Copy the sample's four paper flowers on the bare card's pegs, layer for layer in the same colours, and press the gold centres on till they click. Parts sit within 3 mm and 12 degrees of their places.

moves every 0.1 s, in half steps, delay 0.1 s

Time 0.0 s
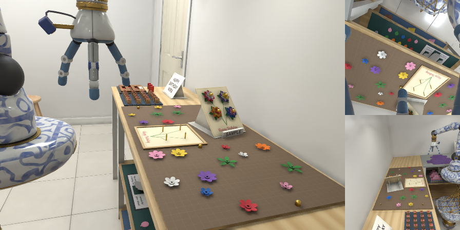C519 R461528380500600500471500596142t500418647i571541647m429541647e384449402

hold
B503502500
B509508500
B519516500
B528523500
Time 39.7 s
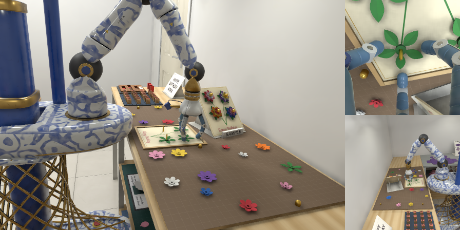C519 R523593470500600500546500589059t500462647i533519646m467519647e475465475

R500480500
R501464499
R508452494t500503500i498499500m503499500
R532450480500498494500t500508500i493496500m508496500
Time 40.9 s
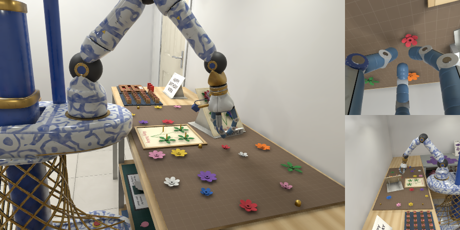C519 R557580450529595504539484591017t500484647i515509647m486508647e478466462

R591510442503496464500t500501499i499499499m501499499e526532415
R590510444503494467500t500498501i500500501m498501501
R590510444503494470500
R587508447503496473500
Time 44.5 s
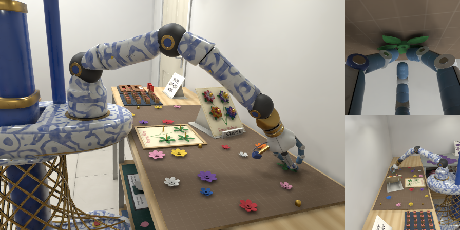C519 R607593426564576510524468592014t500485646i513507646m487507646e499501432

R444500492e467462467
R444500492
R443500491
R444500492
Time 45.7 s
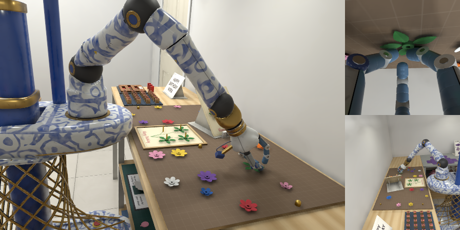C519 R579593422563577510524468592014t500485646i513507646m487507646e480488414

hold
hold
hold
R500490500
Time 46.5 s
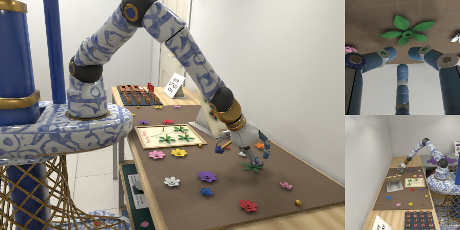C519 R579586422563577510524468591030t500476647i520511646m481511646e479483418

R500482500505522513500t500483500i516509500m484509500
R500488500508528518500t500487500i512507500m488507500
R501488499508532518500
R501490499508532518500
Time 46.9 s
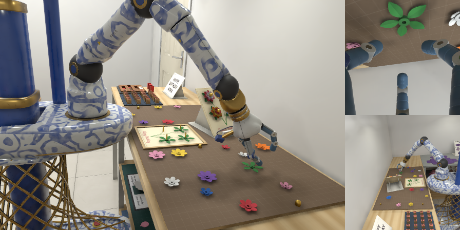C519 R578583422556583504545466583065t500459647i535520646m465520646e484477434

R503492500507532520500
R500492500508532521500
R500492500507532520500e527514571
R500494497508532518500e527520560
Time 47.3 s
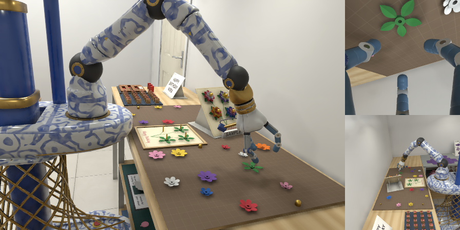C519 R578582421543590497567470568067t500458647i536521646m464521646e490478450

R501494499508532518500
R501496496507532520500
R498498496507532520500
R498502496508532518500
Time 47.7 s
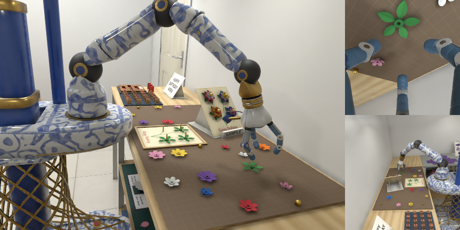C519 R578581421529595494585477548067t500458647i536521646m464521646e495484458

R500502497508532518500
R501504496509532519500
R501504496509532519500
R500506494508530518500
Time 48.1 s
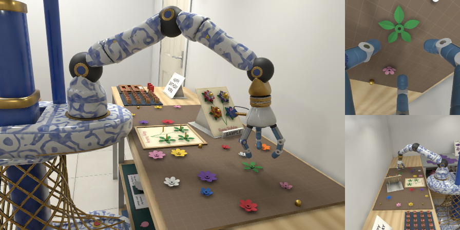C519 R577582420514599495596487525067t500458647i536521646m464521646e500492458

R498506496508528515500
R498506496506524514500
R500506497506520511500
R500506497506516508500
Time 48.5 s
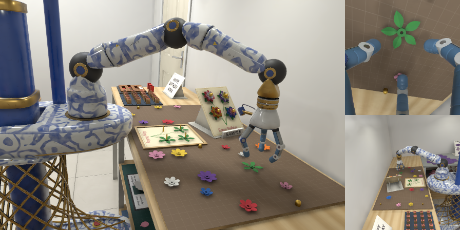C519 R577583420503600498600497507067t500458647i536521646m464521646e504500455

R499504499503510506500
R499502499502506504500
R500500500
hold
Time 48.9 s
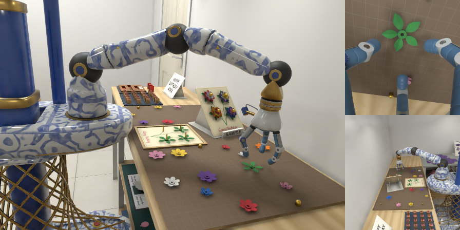C519 R577584419500600500600500501067t500458647i536521646m464521646e505503453

hold
R497504503500502500500
R496508504500508500500
R495512506500516500500
R493516507500522500500
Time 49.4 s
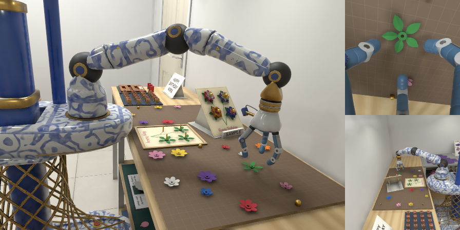C519 R576585420500600500600500499067t500458647i536521646m464521646e505503453

R495520506499528499500
R496522504499530499500
R497524503500528500500
R497528503500520500500
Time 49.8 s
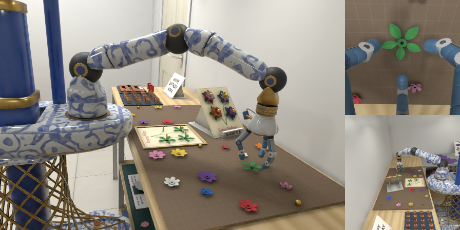C519 R575590421500600500597500477067t500458647i536521646m464521646e505504456

R499524501500512500500
R500516500
hold
R500502500
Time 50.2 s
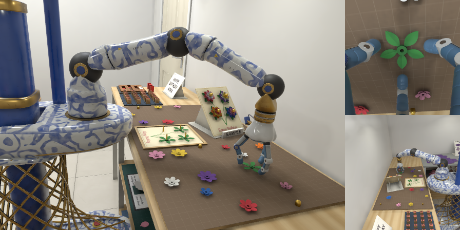C519 R575594421500600500595500469067t500458647i536521646m464521646e506506456

Rt500503500i498499500m502499500
Rt500508500i493496500m507496500
Rt500512500i490494500m510494500
Rt500512500i490494500m510494500
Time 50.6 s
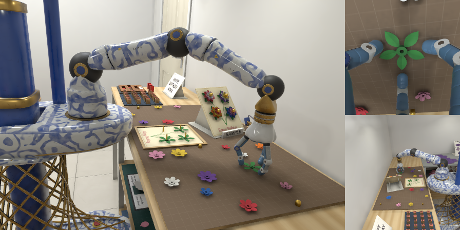C519 R575594421500600500595500469054t500466647i530517646m470517646e506506456

Rt500512500i490494500m510494500
Rt500510500i490494500m510494500
Rt500503499i496498499m504498499
Rt500503498i495497497m505497497
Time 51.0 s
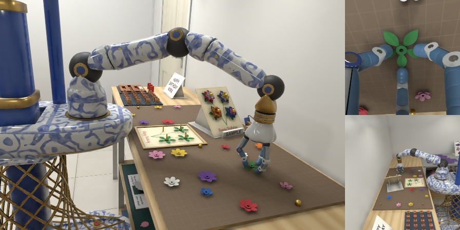C519 R575594421500600500595500469036t500475647i523513648m476514648e506506456

hold
hold
Ri495498498
hold
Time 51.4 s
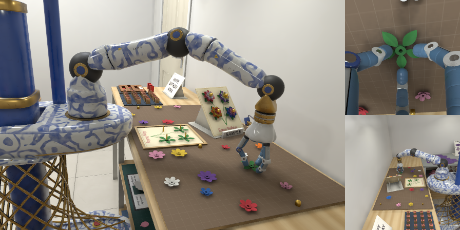C519 R575594421500600500595500469036t500475646i523511646m476514646e506506456

hold
R500490500
R499480501
R494464503
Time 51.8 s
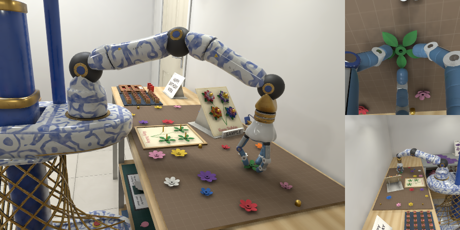C519 R575592421500600500595500469036t500475646i523511646m476514646e506505456

R489452509
R473444521500498500500
R455444535
R436454550500498500500e454420556
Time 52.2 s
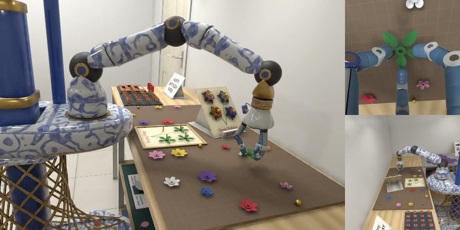C519 R569581426501600500595499470036t500475646i523511646m476514646e501493462

R420466560501496501500e445420560
R415478566
R414486565500496503500
R414494565500496503500
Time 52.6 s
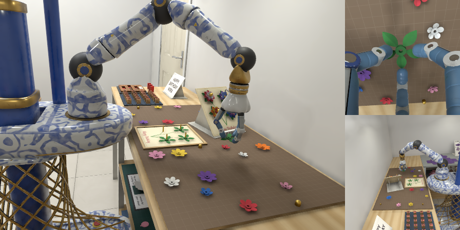C519 R552576439501600500596499473036t500475646i523511646m476514646e488476473

R412498566500496503500
R414500567500494503500
R414500567
R414500567499496501500
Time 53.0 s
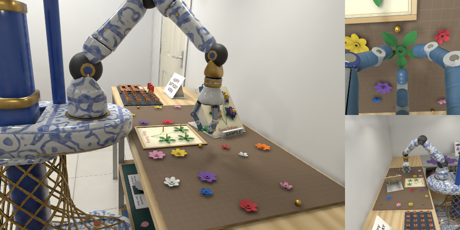C519 R534576453501600500597499476036t500475646i523511646m476514646e473465479

R412500566499496501500
R412500566501496501500e430466512
R416500564501496501500
R422500561500496503500
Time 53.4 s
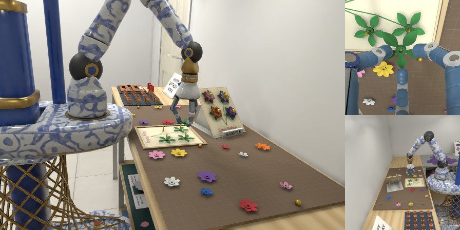C519 R515576467501600500598499479036t500475646i523511646m476514646e457457482

R427500556
R440500545
R452500535501498501500
R469498525
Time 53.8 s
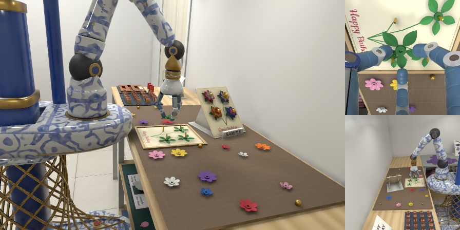C519 R502576477501600500598499480036t500475646i523511646m476514646e447453479

R479498516
R490500507
R497500503
hold
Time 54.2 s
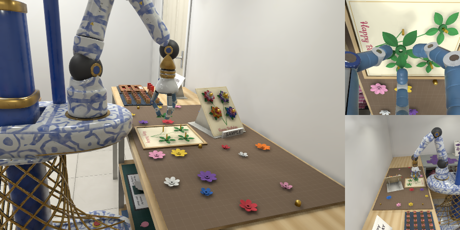C519 R499576479500600500598500481036t500475646i523511646m476514646e445452478

hold
R500506503
R502514504500502500500
R503526506500506500500
R503536506500508500500
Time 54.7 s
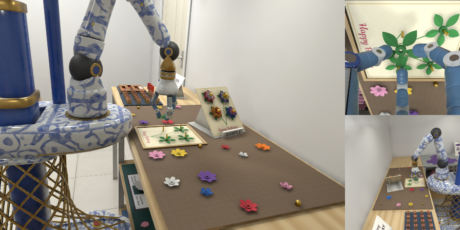C519 R499578480500600500598500480036t500475646i523511646m476514646e446453479

R502538504
R499532501500502500500
R500528500
R500526500
